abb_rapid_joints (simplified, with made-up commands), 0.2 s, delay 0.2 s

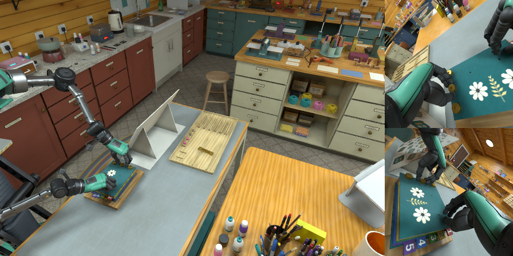R joints 28 14 -49 86 23 -31 5, 517 75 82, 32 28 -91, 66 62 42, 3, tips 15 38 124, 23 56 126, 6 56 126, -10 40 66, -21 39 60. L joints 67 57 -93 99 37 -47 63, 513 229 79, 0 2 -100, -100 4 0, 18, tips 14 -30 125, 24 -63 125, 6 -61 125, -10 -43 56, -22 -42 51. Torso joints 351. Base. Camera 988 -568 977, -12 78 -61, 99 17 1
T_ROB_R: MoveAbsJ [27.6,14.4,-49.5,85.5,22.6,-31.1,5.4], v10, fine, tool0;
T_ROB_R: g_MoveTo 2.7;
T_ROB_R: Set_thumb [15.3,38.3,123.9];
T_ROB_R: Set_index [23.4,55.8,125.5];
T_ROB_R: Set_middle [6.2,56.2,125.6];
T_ROB_R: Set_ring [-9.9,40.3,66.1];
T_ROB_R: Set_little [-21.2,39.2,59.9];
T_ROB_L: MoveAbsJ [66.7,57.3,-92.8,99.3,36.5,-46.6,63.2], v10, fine, tool0;
T_ROB_L: g_MoveTo 17.6;
T_ROB_L: Set_thumb [14.1,-29.7,124.9];
T_ROB_L: Set_index [23.6,-63.1,124.9];
T_ROB_L: Set_middle [6.3,-61.4,124.5];
T_ROB_L: Set_ring [-9.8,-42.6,55.8];
T_ROB_L: Set_little [-22.1,-41.8,51.1];
Set_torso [351.2];
Set_base [0.0,0.0,0.0];

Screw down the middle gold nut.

T_ROB_R: MoveAbsJ [27.6,14.2,-49.7,84.4,22.7,-30.7,5.1], v40, fine, tool0;
T_ROB_R: g_MoveTo 16.3;
T_ROB_R: Set_thumb [14.2,24.9,126.8];
T_ROB_R: Set_index [23.4,55.1,125.5];
T_ROB_R: Set_middle [6.2,55.5,125.5];
T_ROB_R: Set_ring [-10.0,40.6,65.7];
T_ROB_R: Set_little [-21.3,39.3,59.5];
T_ROB_L: MoveAbsJ [62.1,41.8,-84.7,91.9,31.1,-86.8,108.3], v400, fine, tool0;
T_ROB_L: g_MoveTo 0.9;
T_ROB_L: Set_thumb [15.1,-32.0,124.8];
T_ROB_L: Set_index [23.7,-57.8,125.1];
T_ROB_L: Set_middle [6.3,-57.6,125.5];
T_ROB_L: Set_ring [-9.8,-40.6,65.8];
T_ROB_L: Set_little [-21.1,-38.8,60.1];
Set_torso [350.4];
Set_base [-0.1,0.1,0.0];
